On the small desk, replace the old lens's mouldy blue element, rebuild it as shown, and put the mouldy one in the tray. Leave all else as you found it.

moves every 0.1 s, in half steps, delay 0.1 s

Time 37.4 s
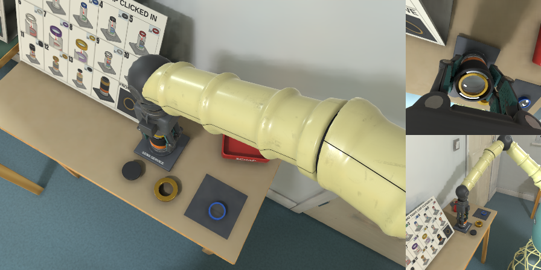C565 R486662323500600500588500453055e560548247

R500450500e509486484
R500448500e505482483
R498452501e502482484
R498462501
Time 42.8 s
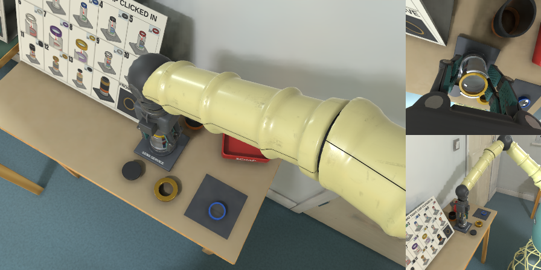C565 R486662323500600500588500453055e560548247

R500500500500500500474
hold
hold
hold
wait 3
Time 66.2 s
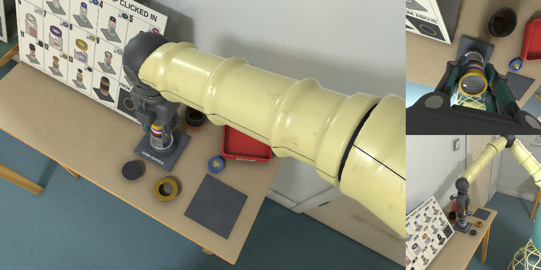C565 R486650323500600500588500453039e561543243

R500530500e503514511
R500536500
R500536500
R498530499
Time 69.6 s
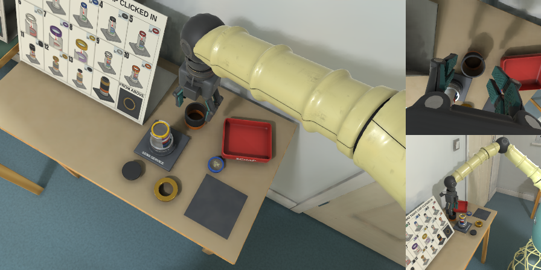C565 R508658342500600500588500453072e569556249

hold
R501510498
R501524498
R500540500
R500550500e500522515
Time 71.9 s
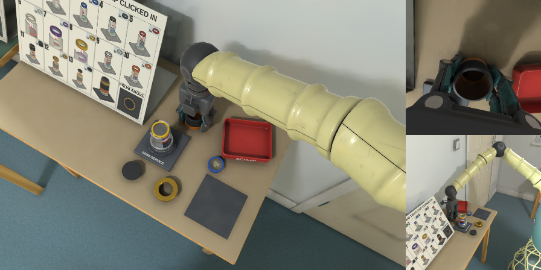C565 R508676342500600500588500453055e568563254

R495434495e503472480
R490412491e501462473
R477400479e497450468
R463398469e491446466
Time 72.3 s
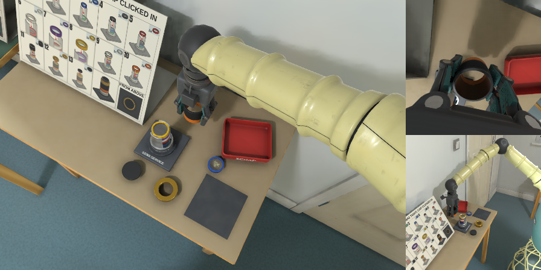C565 R506660341500600501588501453055e569557250

R450416455e484448468
R440442448e480456476
R435476442e478466483
R435500442e476474491
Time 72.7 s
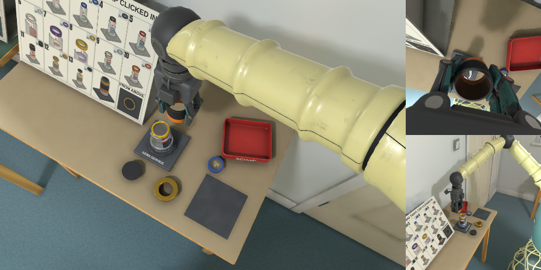C565 R495645331500600501588500453055e566546243

R452516457e481488501
R472522475e490500506
R490518491
hold
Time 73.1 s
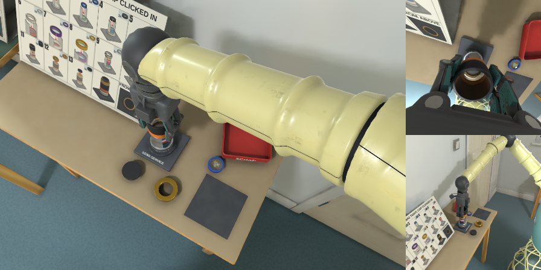C565 R486648323500600500588500453055e562543242

hold
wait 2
R500502500
R500506500
R500510500
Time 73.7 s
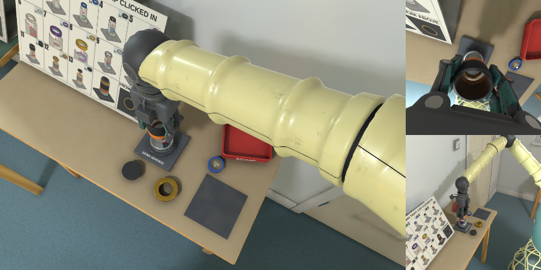C565 R486649323500600500588500453055e562543243

R498512499
R498516499
R500522500
R500532500
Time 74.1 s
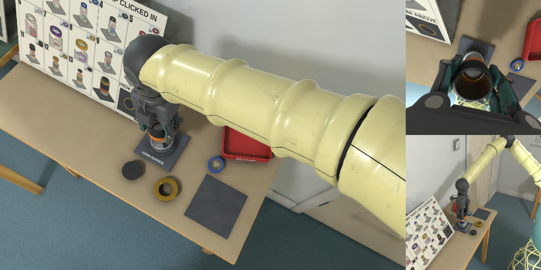C565 R486652323500600500588500453055e561544243

R498538499e498516516
R498540499e500518516
R500536500e498516514
R500528500e497512510
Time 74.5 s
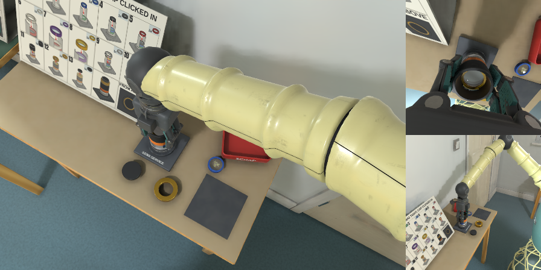C565 R486661323500600500588500453055e561548247

R500518500e498506506
R500510500e499504504
R500506500e499504502
hold
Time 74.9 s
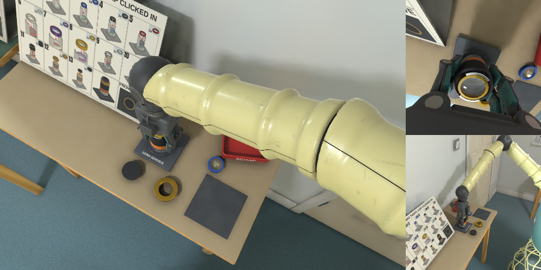C565 R486664323500600500588500453055e560549248

hold
hold
R500502500500500500517
hold
hold
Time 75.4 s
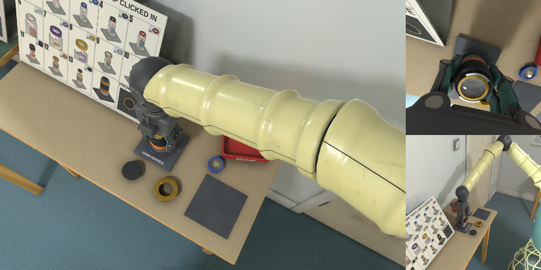C565 R486665323500600500588500453065e560549248

hold
R498492499
R498480499
R500458500
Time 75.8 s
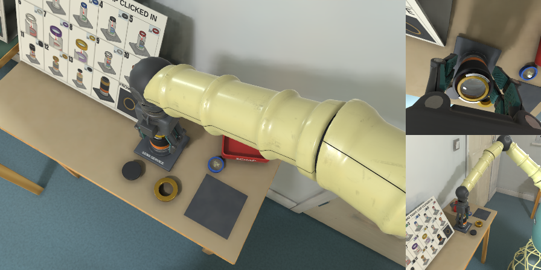C565 R486664323500600500588500453072e560549248

R500438500e506476479
R501434498e508478479
R501446496e505482481
R501458482e508480477
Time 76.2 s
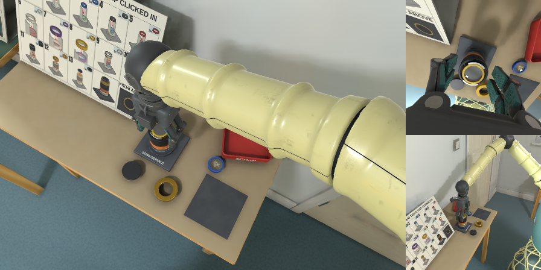C565 R486653323500600500588500453072e561544244

R504468457e515474467
R509482432e525470457
R513498410e531470450
R514520406e529476456
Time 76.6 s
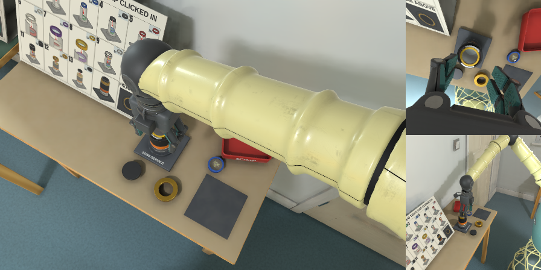C565 R487646314500600501588501453072e565539237

R512542414e520488472
R506560433e510500493
R505574454e501512513
R503570474e494516521
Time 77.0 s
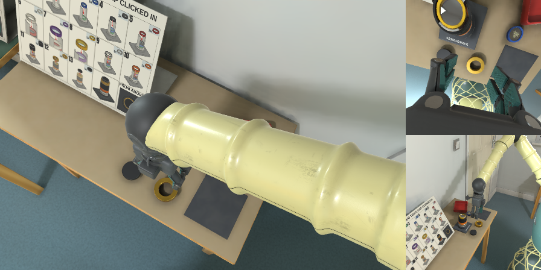C565 R489654296500600501589501453072e569535230

R501556488e492516523
R501532496e494510515
R501512498e498504506
Re499502502
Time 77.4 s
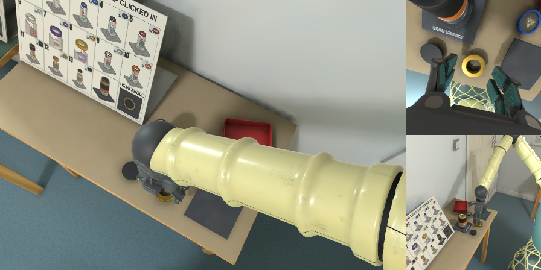C565 R490666293500600500588500453072e568538234

hold
hold
R498510499
R499520498
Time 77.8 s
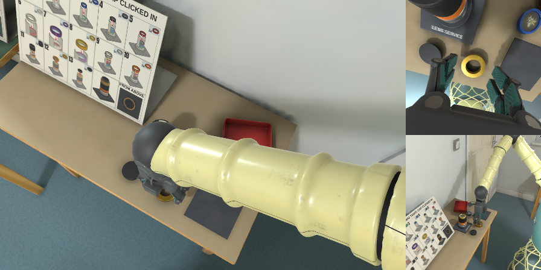C565 R490667293500600500588500453072e568538234

R501530498e494512515
R500532500e495514517
R500528500e494512515
R500518500e493508510
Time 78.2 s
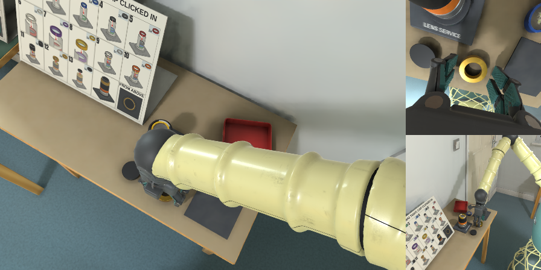C565 R490673292500600500588500453072e567541237

R500512500e496504507
R500508500e496504505
Re499502502
hold
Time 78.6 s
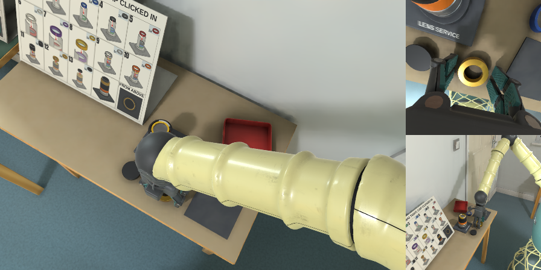C565 R490676292500600500589500453072e566542239

R500500500500500500473
R500500500
hold
hold
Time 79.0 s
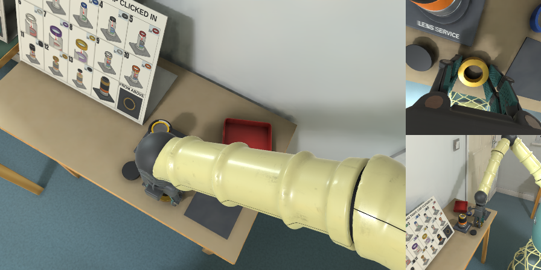C565 R490676292500600500589500454055e566542239

hold
hold
R500486500500492500500
R499470502500478500500
R499454504500450500500e537512487
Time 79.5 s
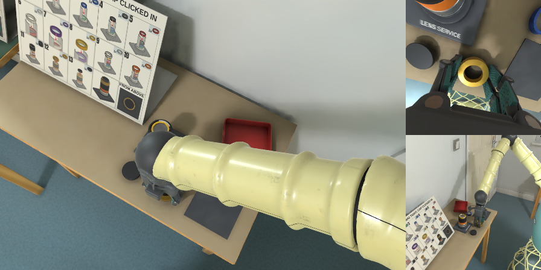C565 R490673292500600500592500460055e568541238

R496446505500424500500e549524489
R497446510500406500500e550532493
R496446515500398500500e546536498
R497452520498396499500e538538504
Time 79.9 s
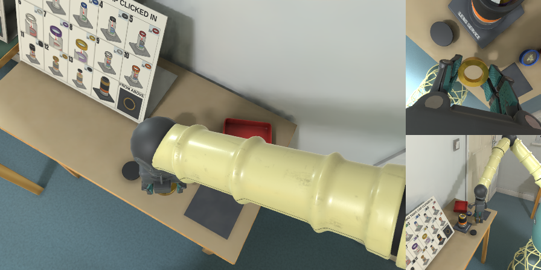C565 R489661294500600500597500525055e578548236

R496458522498396499500e533538509
R495462524500398500500e528540512
R495464526500400500500e521538514
R494470528500400500500e516538517
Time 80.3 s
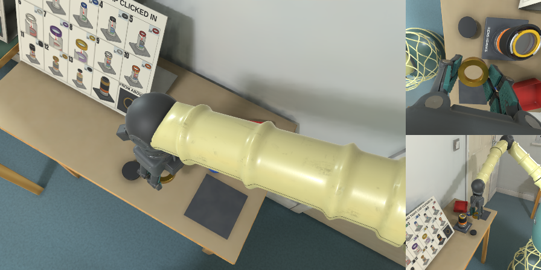C565 R489653299500600500560500580055e583554237

R495472532500400500500e512536518
R495474534500400500500e509536519
R494476536500400500500e504536522
R493480540500400500500e499536525
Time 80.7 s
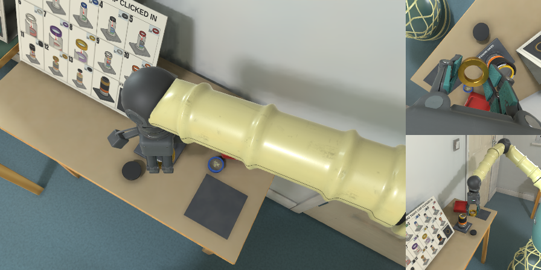C565 R488647306500600500489500599055e586562241

R492484543500400500500e497538526
R491490545500400500500e492540529
R492500550500402500500e489542532
R492510552500408500500e487542532
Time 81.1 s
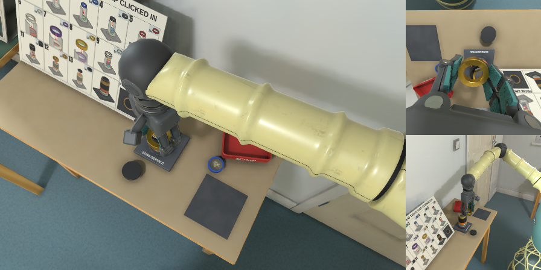C565 R487644315500600500424501565055e585571247

R493520540500426500500e491538526
R495526524502450501500
R499516510502474501500
hold
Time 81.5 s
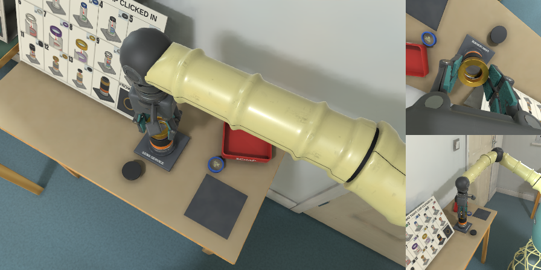C565 R486648323500600500402500522055e583579253

R499500498
hold
R500500500
hold
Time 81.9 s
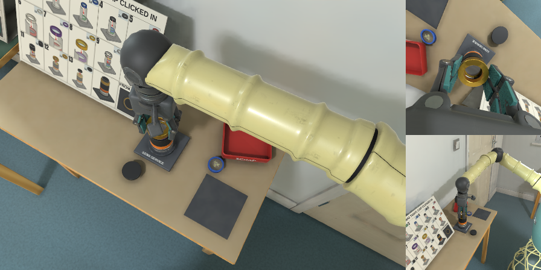C565 R486649323500600500402500521055e583579253

R500500500
R500504500
R500506500
R498508499
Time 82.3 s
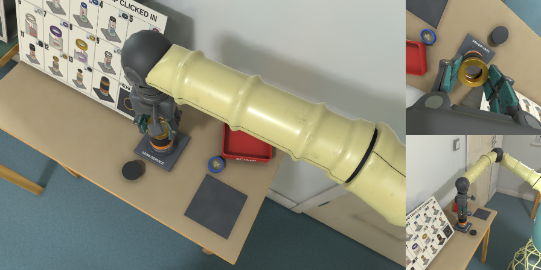C565 R486649323500600500402500521055e583579253

R498506499
R500504500
R498504501
hold
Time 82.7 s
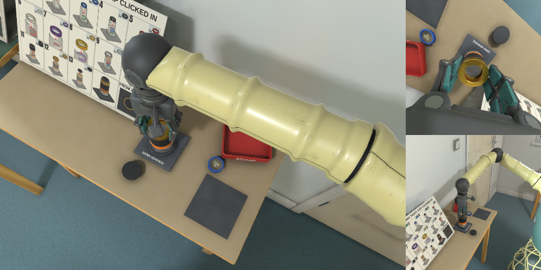C565 R486651323500600500402500521056e583580253

hold
R498500501500530500500e498496499
R498500501500564500500
R498500501502586501500e491476493
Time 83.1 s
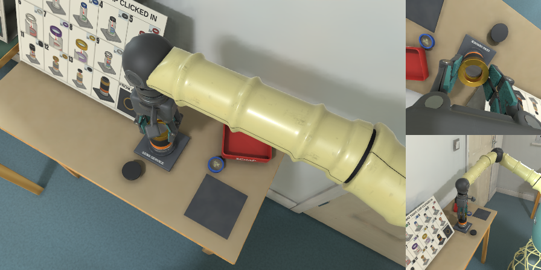C565 R486651323500600500407500536055e583579253

R498500501502598501500
R498500501500604500500e488468492
R498500501500604500500
R498500501502606501500e486466492
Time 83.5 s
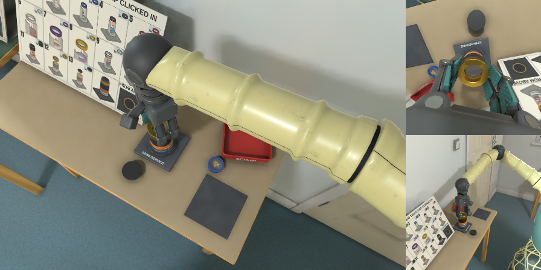C565 R486651323500600500454500589055e581573252

R498500501502608499500
R498500501501608498500e479462492
R498500501501608498500
R498500501502610499500e474458489
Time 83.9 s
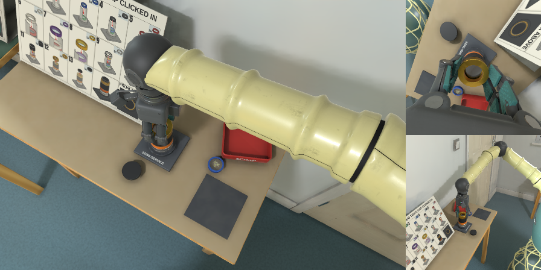C565 R486651323500600500541500591055e576563249

R498500501502610499500
R498500501502610499500e468454487
R498500501501610498500
R498500501501610498500e460450487
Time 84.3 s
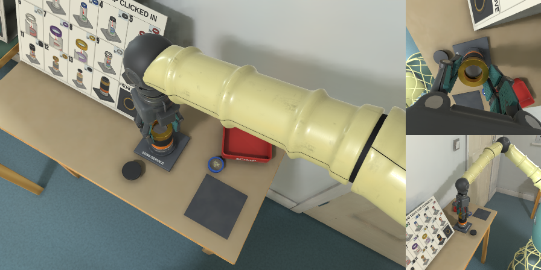C565 R486651323499600500591501542055e572556247

R499500502501612498500
R499500502501614498500e450448484
R499500502501614498500e447450483
R499500502501614498500e440448483
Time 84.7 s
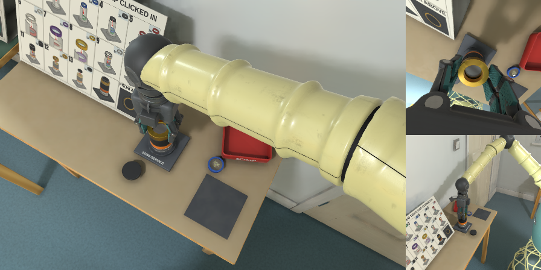C565 R486651323499600500592501461055e563545244

R499500502501614496500e434448484
R499500502501614496500
R499500502499616498500e421450480
R501500502499604498500
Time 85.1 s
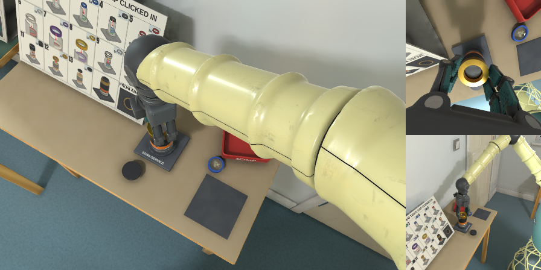C565 R486651323499600500520501402055e547532238

R501500502499566498500e451476490
R501500502499530498513
hold
R501500502499494498500
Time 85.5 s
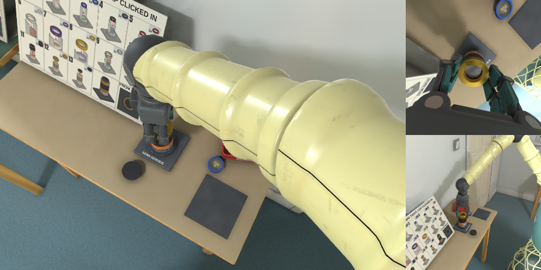C565 R486651323499600501488500401060e540528237

R498500499498470499500
R498500499500442500500e540522511
R500500500500414500500
R501500498500394500500e569546519
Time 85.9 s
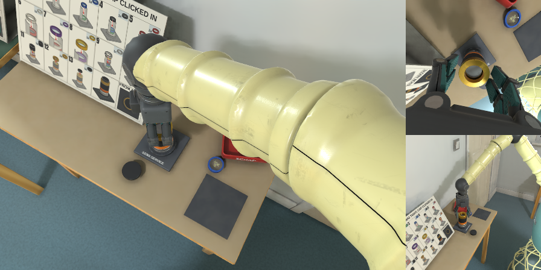C565 R486651323500600500519500402069e544531238

R498500499500388500500
R500502500499388502500e564554522
R500500500498386499500e561556521
R500500500500386500500
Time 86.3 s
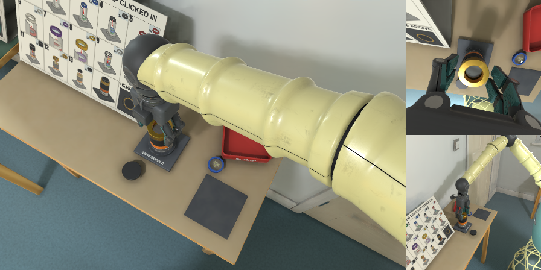C565 R486651323500600500586500449069e558541242

R498500499500388500500e547552517
R498500499500388500500
R500502500498390499500e537550517
R498500499498392499500
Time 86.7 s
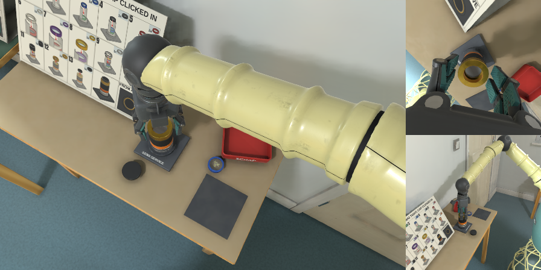C565 R486651323500600500595500531069e569552246

R498500499499392502500e531546515
R498500499499392502500e529546514
R500502500500392500500e525546513
R499502502500392500500
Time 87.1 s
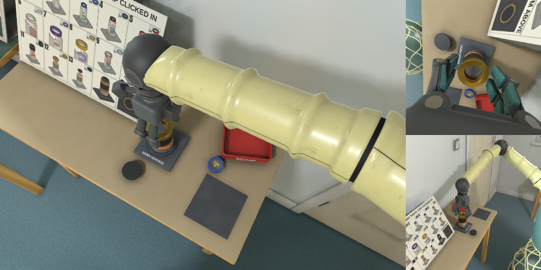C565 R486651323500600500533500595069e577565250

R498500499500392500500e518540511
R498498499500392500500
R500500500500394500500e516538509
R500500500500396500500
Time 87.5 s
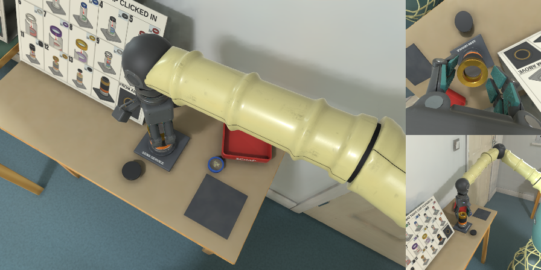C565 R486651323500600500463500593069e580570251

R500502500500398500500e512536510
R498500499500398500500
R498500499500396500500e510534509
R498500499498396499500
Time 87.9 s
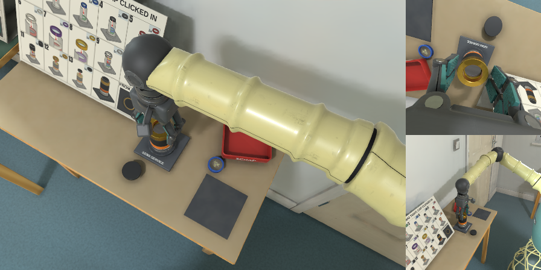C565 R486651323500600501408500540069e582578253

R500500500498408499500e506528508
R500500500500440500500
R500500500500472500477
hold
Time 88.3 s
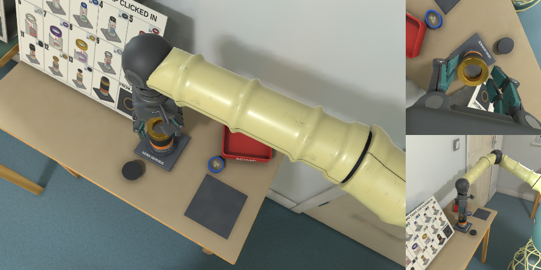C565 R486651323500600500401500483068e584584254

R498500499
hold
hold
hold
R498500499500526500500
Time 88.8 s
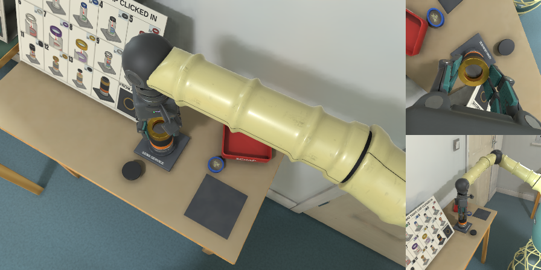C565 R486651323500600500401500483056e584583254

R498500499500554500500e499488496
R496500499500578500500
R496500499502594501500e493476494
R496500499502602501500
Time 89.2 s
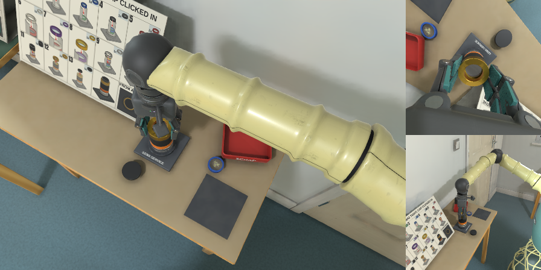C565 R486651323500600500402500518056e583581254

R496500499500604500500e490470493
R496500499500606500500
R496500499500604500500e488468492
R494500498500606500500e485470494
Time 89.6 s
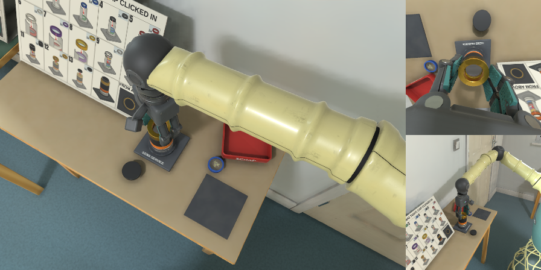C565 R487651323500600500442500582056e581574252

R494500500500608500500
R494502500500608500500e479460492
R496502501500608500500e479462492
R495502503502610501500e476460491
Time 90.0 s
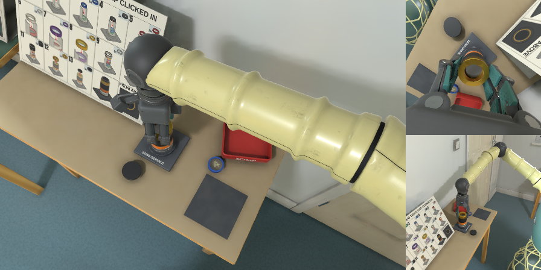C565 R487651323500600500518500598056e578566250

R495502503501610498500e472458490
R495502503501610498500e470456489
R495502503502610499500
R497502503502610499500e464452486
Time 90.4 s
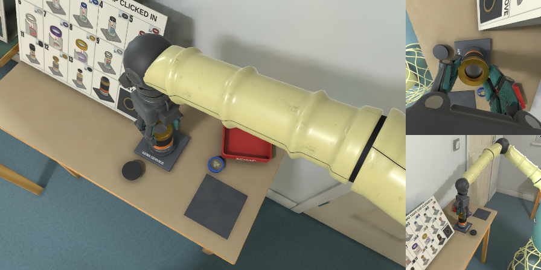C565 R486651322500600499589501545056e571555247

R497502503502610499500
R499502504502612499500e452448485
R499502504501616496500e449450483
R499502504501616496500
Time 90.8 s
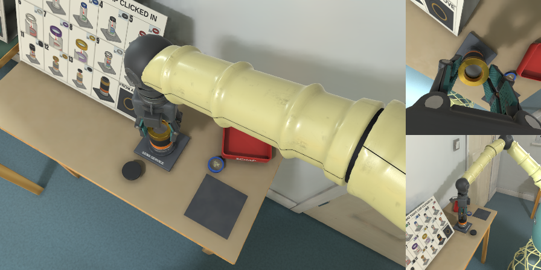C565 R486651322499600500594501465056e562545243

R501502504501614498500e435446482
R501502504501614496500e432448483
R501502504499616496500
R503500503499608498500e426454481
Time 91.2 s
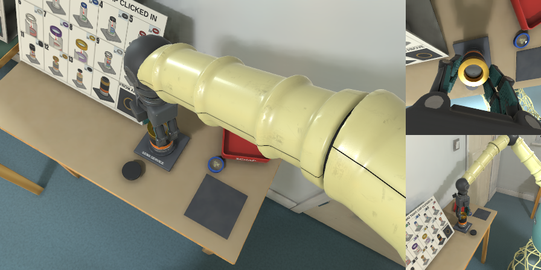C565 R486651322499600500535501406056e548533239

R503500503499574498500
R503500503499536498512
R503500503499514498500
R502500501501502498500
